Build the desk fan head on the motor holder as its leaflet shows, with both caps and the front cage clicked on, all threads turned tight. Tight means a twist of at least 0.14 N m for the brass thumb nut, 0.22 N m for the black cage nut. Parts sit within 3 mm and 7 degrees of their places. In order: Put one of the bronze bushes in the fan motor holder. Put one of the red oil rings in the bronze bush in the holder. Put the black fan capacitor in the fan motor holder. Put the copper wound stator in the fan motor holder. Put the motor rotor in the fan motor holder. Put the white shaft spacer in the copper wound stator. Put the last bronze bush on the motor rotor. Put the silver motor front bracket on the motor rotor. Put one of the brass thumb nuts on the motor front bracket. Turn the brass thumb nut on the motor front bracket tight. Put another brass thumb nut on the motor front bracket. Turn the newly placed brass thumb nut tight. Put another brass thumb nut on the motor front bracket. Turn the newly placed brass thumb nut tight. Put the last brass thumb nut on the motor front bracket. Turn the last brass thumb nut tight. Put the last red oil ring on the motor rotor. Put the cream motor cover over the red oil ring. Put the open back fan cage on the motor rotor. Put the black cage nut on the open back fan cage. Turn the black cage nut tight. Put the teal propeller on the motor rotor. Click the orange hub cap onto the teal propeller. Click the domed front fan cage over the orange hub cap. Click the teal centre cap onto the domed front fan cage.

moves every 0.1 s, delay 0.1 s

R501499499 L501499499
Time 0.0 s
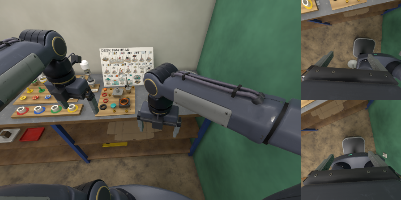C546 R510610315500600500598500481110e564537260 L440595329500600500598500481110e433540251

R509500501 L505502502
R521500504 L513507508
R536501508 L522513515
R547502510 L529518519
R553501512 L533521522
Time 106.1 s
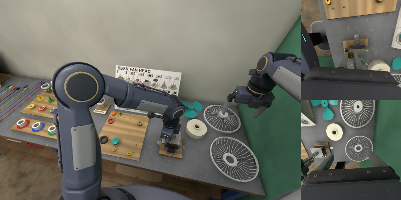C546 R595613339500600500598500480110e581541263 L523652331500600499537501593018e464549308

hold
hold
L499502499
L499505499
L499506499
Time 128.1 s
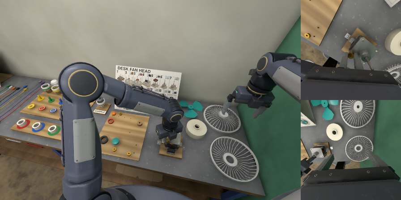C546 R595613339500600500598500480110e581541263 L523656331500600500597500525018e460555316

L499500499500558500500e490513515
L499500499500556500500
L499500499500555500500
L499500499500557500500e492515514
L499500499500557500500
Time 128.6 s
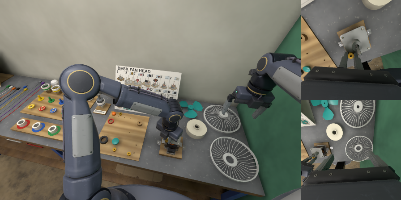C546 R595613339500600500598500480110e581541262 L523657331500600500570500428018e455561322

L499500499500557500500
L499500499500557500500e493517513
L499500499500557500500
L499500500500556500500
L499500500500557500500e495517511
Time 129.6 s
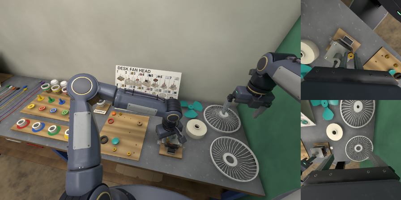C546 R595613339500600500598500480110e581541263 L523656331500600500403500475018e448577334

L499500500500557500500
L499500500500556500500
L500500500501558500500e498518508
L500500500500552499510
L500500500500533500507
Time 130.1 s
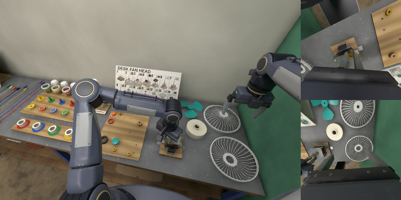C546 R595613339500600500598500480110e581541263 L523657331500600500430500571018e447586339

L500500500501513500500
hold
hold
hold
L499499498500496500500
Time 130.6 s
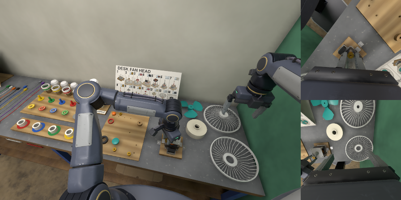C546 R595613339500600500598500480110e581541262 L523657331500600500454500589025e446588340

L499499498500478500500
L499499499500459500500e501491496
L500499499500449500500
L500499499500447500500
L500499499500446500500e502485493
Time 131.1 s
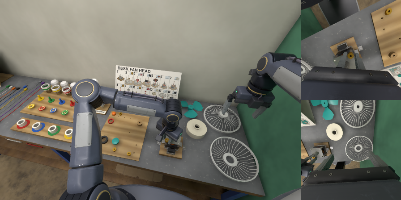C546 R595613339500600500598500480110e581541262 L523657331500600500417500556025e447584338

L499500499500446500500
L499500499500447500500e502487493
L499499499501447500500
L499499499500447500500
L500499499500448500500e504487493
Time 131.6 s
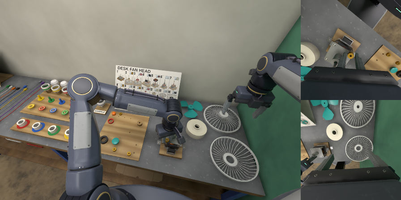C546 R595613339500600500598500480110e581541262 L523656331500600500408500461025e448576334

L500499500500447500500
L500499500500447500500
L499499499500448500500e505487491
L499499499500447500500
L499500499500447500500
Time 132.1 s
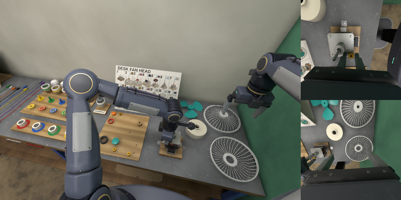C546 R595613339500600500598500480110e581541263 L523657331500600500481500402025e451568329

L500499499501446500500e507487490
L500499499500447500500
L499499499500446500500
L499500499500446500500
L500499499500447500500e507490489
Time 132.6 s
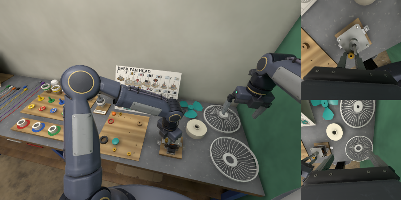C546 R595614339500600500598500480110e581541263 L523657331500600500571500430025e455561323

L500499499500447500500
L499499500501446500500
L499499499501447500500
L500499499500451499500e506493492
L499500499500469499500
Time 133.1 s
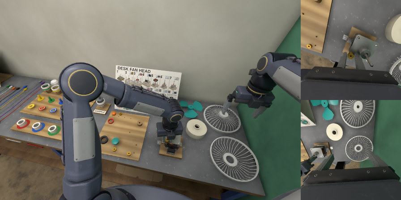C546 R595613339500600500598500480110e581541263 L523656331500600500598500520025e460555316

L499500500500488500500
hold
L500499499500500500475
hold
hold
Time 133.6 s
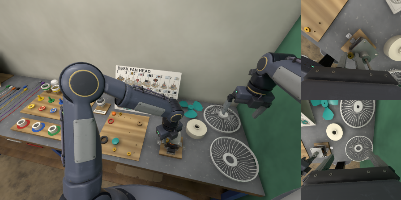C546 R595613339500600500598500480110e581541263 L523657331500600500589500546025e461554315

hold
hold
hold
L500500499500522500500
L500500499500543500500
L499500499500552500500
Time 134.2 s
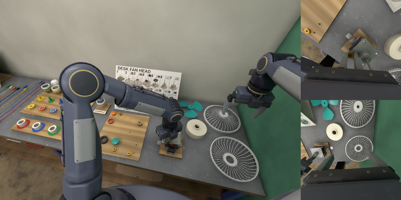C546 R595613339500600500598500480110e581541263 L523657331500600500593500536018e460554316

L499500499500553500500e490512513
L499500499500554500500
L499500499500552500500
L499500499500553500500
L499500499500552500500e492514514
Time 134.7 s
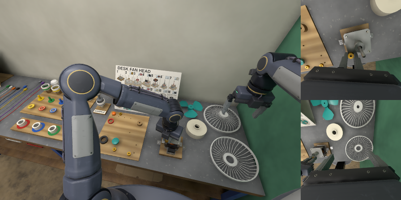C546 R595613339500600500598500480110e581541262 L523656331500600500582500443018e455560321

L499500499500553500500
L499500499500552500500
L499500499500552500500
L499500499500553500500e493517512
L499500499500552500500
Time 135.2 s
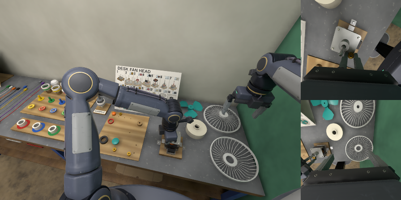C546 R595614339500600500598500480110e581541262 L523657331500600500500500400018e452566327

L499500500500553500500
L499500500500553500500e495516511
L499500500500552500500
L499500500500552500500
L499500500501553500500e497517509
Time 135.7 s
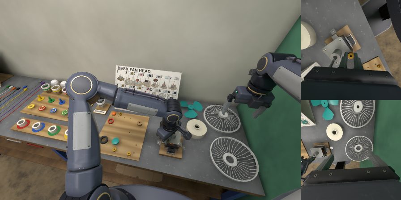C546 R595613339500600500598500480110e581541263 L523657331500600500418500442018e448575333

L499500500501552500500
L499500500501554500500
L499500500500554500500e499516508
L499500500500551500500
L500500500500532500500
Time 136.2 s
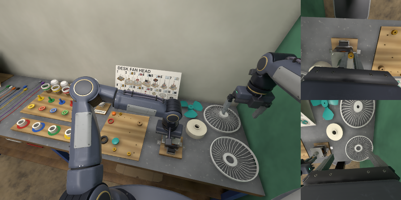C546 R595613339500600500598500480110e581541263 L523657331500600500406500535018e447582337

hold
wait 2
L499500499500501500510
L499500499500501500506
hold
hold
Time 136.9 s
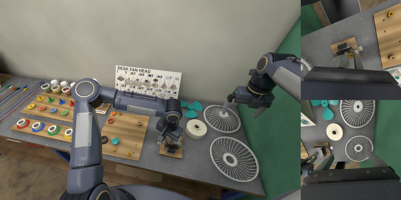C546 R595613339500600500598500480110e581541262 L524657331500600500419500559019e447584338

hold
L499499499
hold
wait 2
L500500499501477500500e501497499
L500500499501454500500
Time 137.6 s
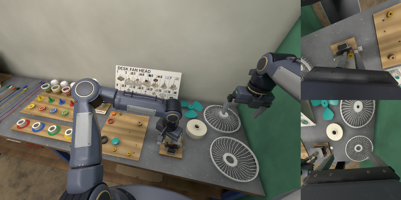C546 R595613339500600500598500480110e581541262 L523657331500600500420500560025e447584338

L500499499500445500500
L499499499500444500500e502485492
L499499499500443500500
L499499499500443500500
L500499499500443500500e504484491
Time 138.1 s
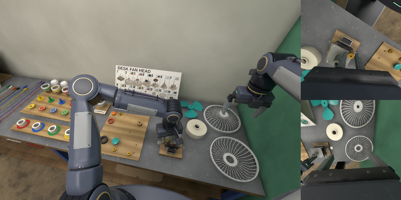C546 R595613339500600500598500480110e581541262 L523657331500600500405500470025e448577334

L500499499500444500500
L499499499500443500500e505486491
L499497499500447500500
L499487499500462500500
L500474500500478500500
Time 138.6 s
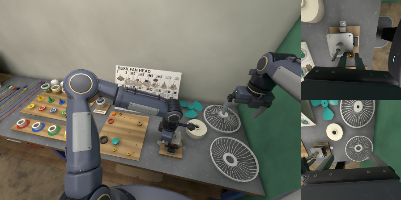C546 R595613339500600500598500480110e581541262 L523656331500600500477500403025e451569329

L500464499500485500500
L499459499500485500500e493484485
L496461499500486500500e491486485
L491469499500487500509e489487485
L477477499500486500500e480485480
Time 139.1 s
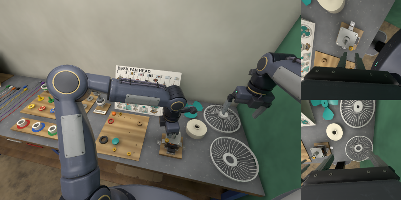C546 R595613339500600500598500480110e581541263 L523639331500600500511500401025e448560321

L463484498500484500500e470484473
L453490498500482500500e464483466
L449494497500482500500e465483460
L448497497500481500500e470484456
L448498497500481501500e476484451
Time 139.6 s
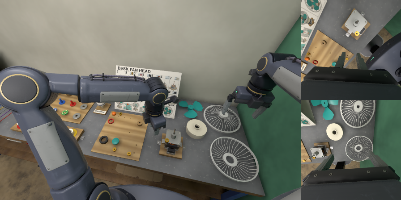C546 R595613339500600500598500480110e581541263 L504631331501600500539500408034e433551305

L450499498500482501500
L450502498500482500500
L450507498500481500500
L450513498500481500500
L455521498499481500500
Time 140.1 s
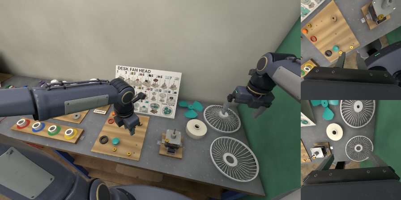C546 R595613339500600500598500480110e582541263 L477632330501600501569500428034e426543278

L460529498499481501500
L467536498500481501500
L474541498501482501500
L482546498500481500500
L489546498500482500500
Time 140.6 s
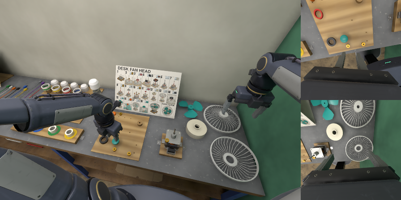C546 R595613339500600500598500480110e582541263 L457649329500600500590500456034e426543276

L493542499500484500500
L497535499501487500500
L500523499e492513522
L500513499
L500505499
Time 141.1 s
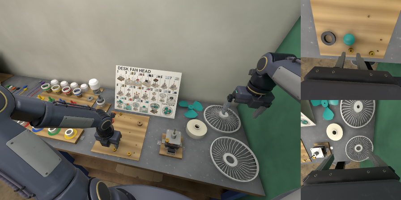C546 R595613339500600500598500480110e582541263 L454669329501600500598499479034e419551292

L500501499500500501500
L500499499
hold
L500501499
L500509499
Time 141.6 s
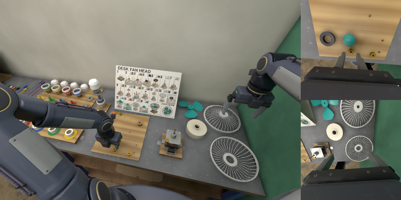C546 R595613339500600500598500480110e582541263 L454671329500600500598500479034e419552294

L500517499
L500517499
L500512499
L500506499
hold
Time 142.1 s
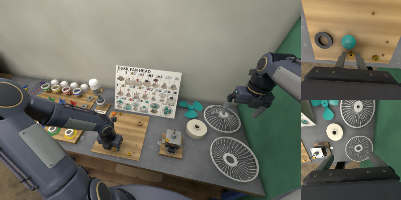C546 R595613339500600500598500480110e582541263 L454678329500600500598500480034e418556300

hold
L500499499500500500466
hold
hold
hold
hold
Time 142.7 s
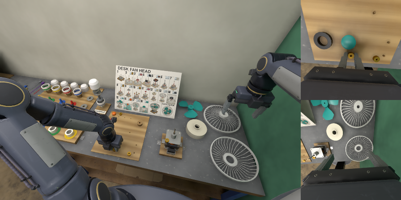C546 R595613339500600500598500480110e582541263 L454678329500600500598500479019e418556301

hold
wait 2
L500486499500499500500
L500470499500498500500
L501456499501493500500
L503449500500487500500
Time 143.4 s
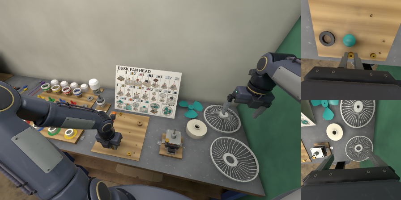C546 R595613339500600500598500480110e582541263 L454670329500600500598500482019e419552295

L507446501500484500500
L512446501500483499500
L517447502500483499500
L522449503499483500500
L530453504499483500500
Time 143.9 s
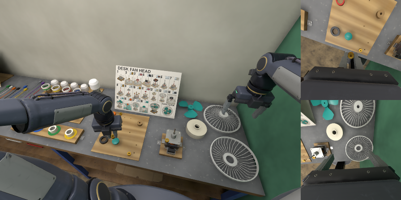C546 R595613339500600500598500480110e582541263 L460641330500600501599500512019e428541272

L537458505500483500500
L543466506500483500500
L548474507500483499500
L552483508500483499500e499512549
L555489508500483500500
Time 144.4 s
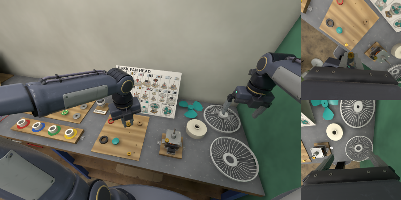C546 R595613339500600500598500480110e582541263 L482623333500600500591500542019e428542278

L555495508500483500500
L557498508500483499500
L555502508501483499500
L555505507501483500500
L554510507501483500500
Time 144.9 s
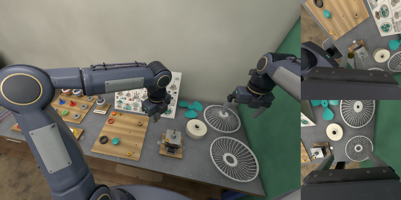C546 R595613339500600500598500480110e581541263 L511622338500600500574500567019e439549305

L553515508500483499500e544517530
L548523507500483499500e541518526
L543532507501483499500e541519521
L532541505501483499500e534518516
L520546503501484499500e524517514
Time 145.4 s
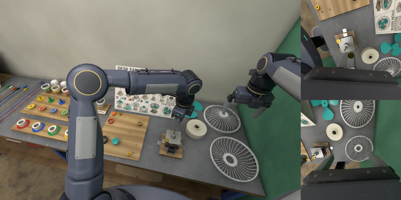C546 R595613339500600500598500480110e581541262 L537634342499600500550501587019e462558319

L509543502501489499500
L501534500500495499500
L498523500500498499500
L498513499
L499505500
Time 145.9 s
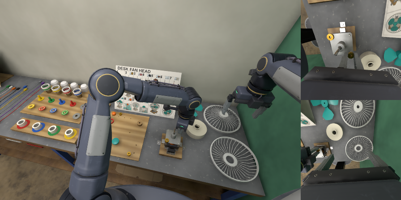C546 R595613339500600500598500480110e581541262 L541652343500600500537500593019e470564325

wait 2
L499499499
hold
L499502499
L498504499
L498506499
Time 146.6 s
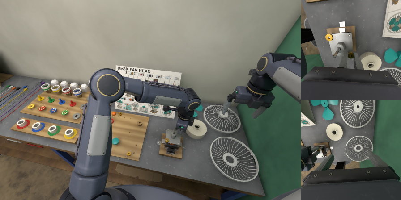C546 R595613339500600500598500480110e581541262 L541654343500600500537500593019e471565325

L499505499
L499503499
L499501499
L499500499
hold
L499500499500504500500
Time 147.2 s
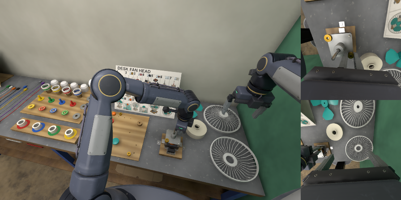C546 R595613339500600500598500480110e581541262 L541656343500600500537500593019e471566326

L499500499500523500500e497508507
L499500499500544500500
L499500499500554500500
L499500499500557500500e494514512
L499500499500557500500
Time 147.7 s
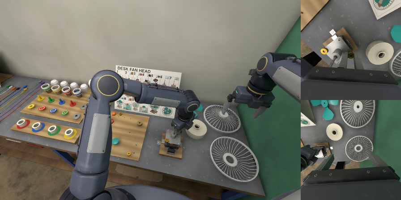C546 R595613339500600500598500480110e581541262 L541656343500600500585500553019e469569328

L499500499500557500500e494515511
L499500499500558500500
L499500499500558500500e495516510
L498500499500556500500
L498500499500556500500
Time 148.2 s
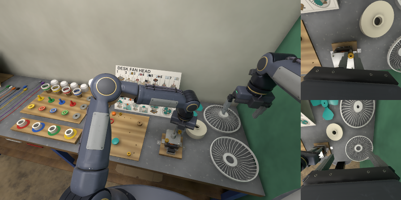C546 R595613339500600500598500480110e581541262 L541656343500600500588500453019e466576334

L498500499500556500500e496515509
L498500499500558500500
L498500499500558500500e497515508
L498500499500556500500
L498500499500556500500e498515507
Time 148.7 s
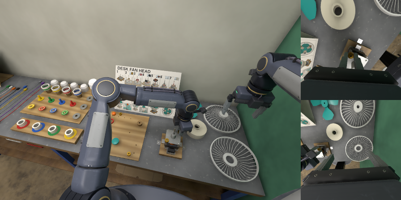C546 R595613339500600500598500480110e581541262 L541656343500600500503500400019e464583338

L498500499500557500500
L498500499500556500500e498514506
L498500499500556500500
L498500499500557500500e499513505
L498500499500557500500
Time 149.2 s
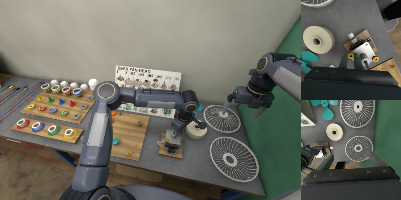C546 R595613339500600500598500480110e581541262 L541656343500600500416500446019e463590341

L498500499500558500500e499512504
L498500499501558500500
L499500499500556500500e500513504
L499500499500557500500
L499500499500556500500e500511503
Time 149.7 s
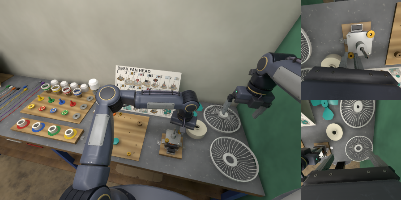C546 R595613339500600500598500480110e581541262 L541656343500600500411500546019e463595343

L499500499500553500510
L499500499500534500506
hold
L499500499500502500500
hold
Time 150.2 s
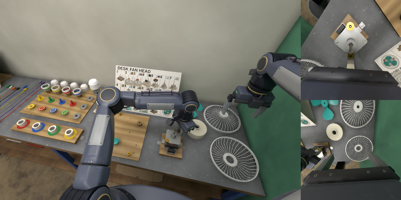C546 R595613339500600500598500480110e581541262 L541656343500600500454500589023e463598344

hold
L499499499500496500500
L499499499500477500500e500499500
L500499499500456500500
L500499499500446500500e500493498
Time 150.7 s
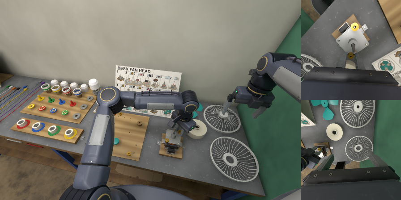C546 R595613339500600500598500480110e581541262 L541656342500600500435500576025e463598344

L499499500501443500500
L499499500500443500500e499491497
L499498499500444500500
L499499499500444500500e500491497
L500499499501442500500
